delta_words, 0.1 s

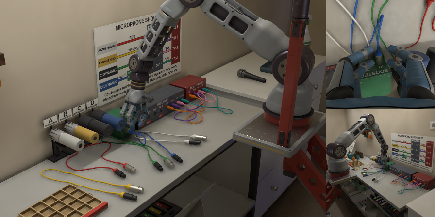R -127 782 1592, -14 97 -19, -63 -24 -74, 31, tips 19 -23 146, 18 24 147, -18 24 147, -18 -23 147. Base. Camera 866, 0 41 91, 100 0 0

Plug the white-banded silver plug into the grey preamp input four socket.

R right 21 up 14 away 1 tipaway 1 cw 12 tipright 1t500500500i500501500m500500499r500500500 B500500500
